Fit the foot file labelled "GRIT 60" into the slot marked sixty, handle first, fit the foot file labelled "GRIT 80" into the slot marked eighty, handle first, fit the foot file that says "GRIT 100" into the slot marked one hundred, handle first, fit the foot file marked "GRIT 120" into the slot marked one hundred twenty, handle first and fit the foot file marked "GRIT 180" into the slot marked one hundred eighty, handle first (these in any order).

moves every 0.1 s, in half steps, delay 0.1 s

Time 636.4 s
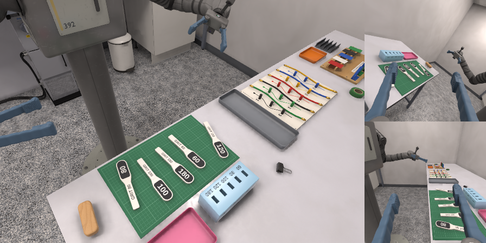C548 R423599341577510563564482425124e327629359 L528598440469508405409467526124e490605560

hold
Le504484507
Le511460518
Le516438525
Le521424526
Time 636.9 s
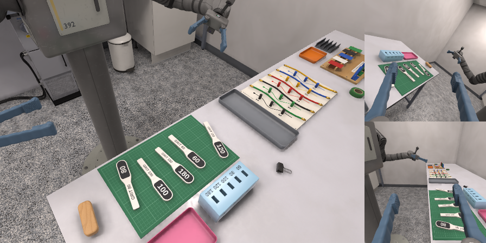C548 R423599341577510563564482425124e327629359 L528598440469508405409467527124e490603561

Le523422525
Le524420521
Le525424517
Le519440510
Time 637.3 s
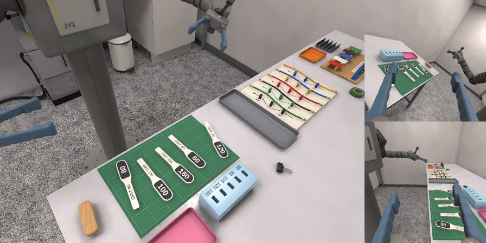C548 R423599341577510563564482425124e327629359 L528598440469508405409467527124e494591565

hold
hold
hold
hold
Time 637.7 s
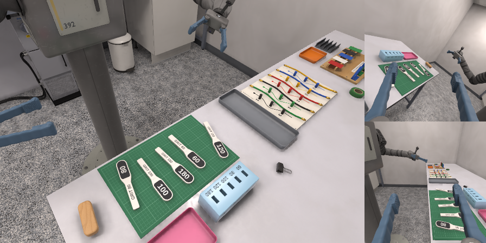C548 R423599341577510563564482425124e327629359 L528598440469508405409467527124e496584566

hold
Re480484495
Re455462484
Re433438477
Re425420471
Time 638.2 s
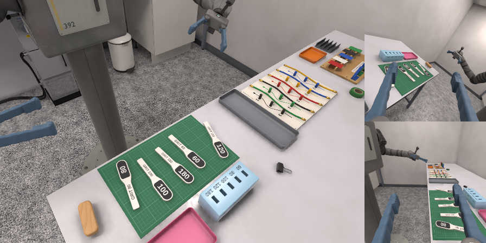C548 R423599341577510564564482426124e325627358 L528598440469508405409467527124e496584567

Re424410469
Re430404468
Re437398468
Re445394468
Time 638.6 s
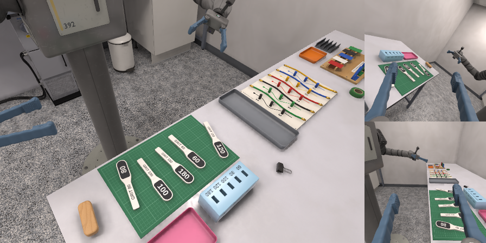C548 R423599341576510564564481426124e313614354 L528598440469508405409467527124e496584567

Re453392466
Re464402472
hold
hold
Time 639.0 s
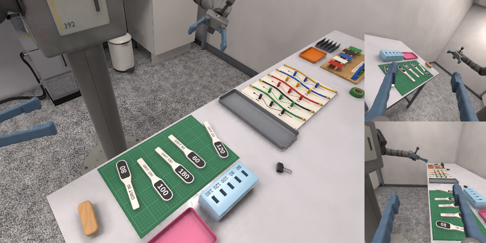C548 R423599341576510564564482426124e306598349 L528598440469508405409467527124e496584567

hold
hold
hold
R504500499504502499460 L503508487498498500460e503514495
R508500498509506496460 L507516471498494500460e507534486
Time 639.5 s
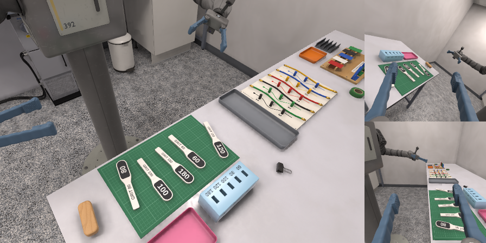C548 R423599341577510563564482425124e304594348 L528598440469508405409467527124e496584566

R516502496520512491460 L515532445496488501460e510566473
R523502494528518487500 L520546423494480501500e509590461
R529502491535524485500 L522560404494472499460e510590456
R533502490537528485460 L521568394496464499460
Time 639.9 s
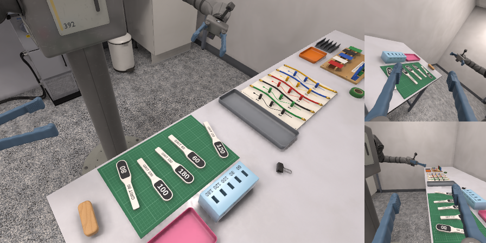C548 R425599341580502560560486421110e305598350 L530602433474506404408467523092e497592563

R534502487539532484460 L517574393498460499460
R536502487540534486460 L515576395502454500460
R538504487538538488460 L512578400506452499463
R540504486537538491470 L509578405512452497500
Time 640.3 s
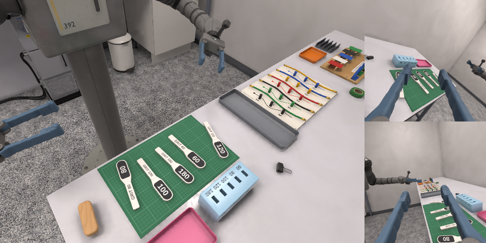C548 R430600339587485546546499411060e305609358 L533613417493504400405468506049e500604556

R542504486535540493500e501554564 L508580407516454496500
R544504485536540495500 L509582409521456495500e602488421
R544506485537542499500 L509584413527462493500e602496405
R546508487535542502500 L511588419535468491500e592506395
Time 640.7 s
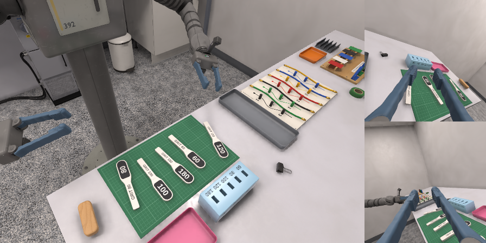C548 R437600337594474523528515405030e306618367 L534625401517509402407469481038e510606547

R548508486536542504500 L510588425543478491500e582506391
R550510486534542506500 L508582432548488492500
R552512485535540508500 L506572439550496494500
R554514487534540512500 L505564447552502495500
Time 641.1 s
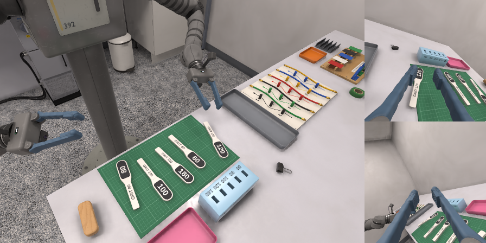C548 R444602335596473497507533406030e307625375 L536638389532525409410479463038e522608530

R558516486535538516500 L505554455551508498500
R558518486534536520500 L507548461551510500500
R558520486532530523500 L506542468548512501500
R554520487531524527500 L506536474544512502500
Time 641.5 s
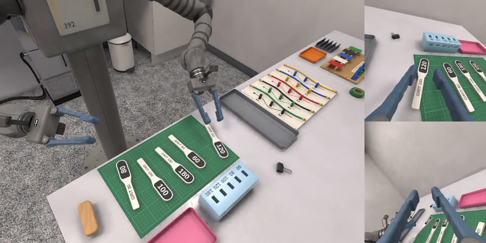C548 R453604332595482473485550415030e312627372 L537647381531548418409491460038e531606516

R545518489527518524500 L503526481535512502500
R533514492520510522500 L503518487527508502500
R517512496512506516500 L500510492517506502500
hold
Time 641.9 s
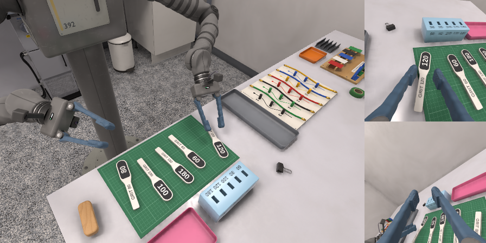C548 R460606330592497461471559425030e319624359 L538652377527562427407499464038e536603506

hold
hold
R502500500
hold
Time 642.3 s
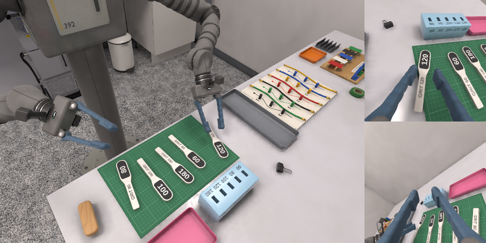C548 R462607330591503460466560428030e320623356 L538653377525567430406500466038e537602504

L502500500
L502508500
L502518500
L500532502
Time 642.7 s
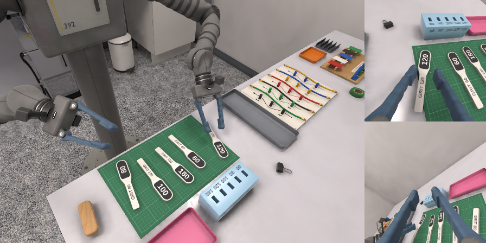C548 R462607330592503460466560428030e321623356 L538653377525567430406500466038e537602504

L500544502
L500544502
L500540500
L502528500
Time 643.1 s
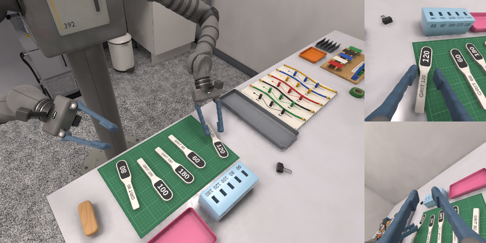C548 R462607330592503460466560428030e321623356 L538659377525567430406500466038e536605504

L500518500
hold
hold
L500504500502498500500
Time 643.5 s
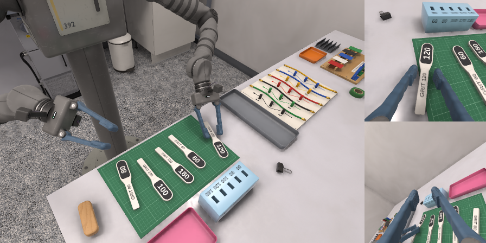C548 R462607330592503460466560428030e321623356 L539662377525567430406500466038e535606504

hold
hold
hold
L500504500500500500462
hold
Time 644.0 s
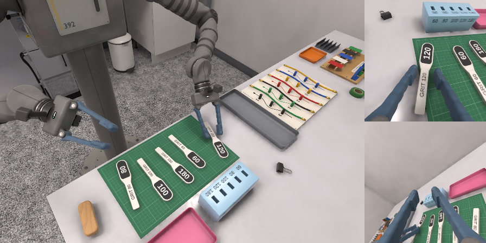C548 R462607330592503460466560428030e321623356 L539662377526567430406500465038e535606504

hold
hold
L504502501501500498500
hold
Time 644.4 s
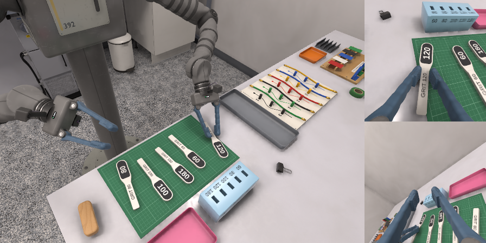C548 R462607330592503460466560428030e321623356 L538662377525567430406500466018e535606504

hold
R506500499503500503500 L502492501
R512502497508498508500 L500480500500500500500
R520504497515496517500 L488460495496504501500
R528506495521492528500 L473444484493508504500
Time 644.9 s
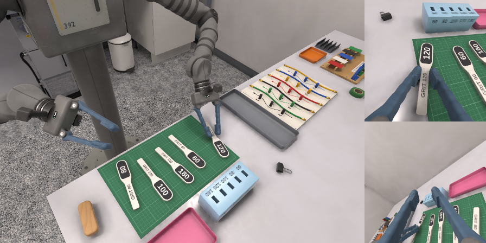C548 R463607330592506460465561429030e321622355 L539661377526567430406500466018e535606504

R530506495525488535500 L448438472485514506500
R530506495526486539500 L423440457480520509500
R524506496527482541500 L403442448472526511500
R520504499528478538500 L393446444470528512500
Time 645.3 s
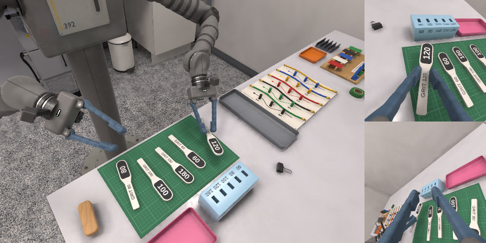C548 R468608329591526467458563434030e327612342 L530652372518562424404495473018e536604504

R516502498529474536500 L389446441468530512500
R512500499531472534500 L387446441468532514500e486530479
R508498500532468529500 L386446440466532514500e485532473
R506498501533466525500 L387446441466532514500e484534467
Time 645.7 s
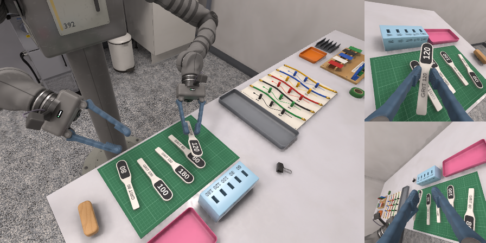C548 R471609329587547485454564438030e332598331 L513643363502549413402486490018e535607501

R502500501535466516500 L385446442466532513500e486532460
R500506502537468507500 L387448441468530512500
R496518501539474501500 L390448445468530512500
R494530499540480494500 L396452447470528512500
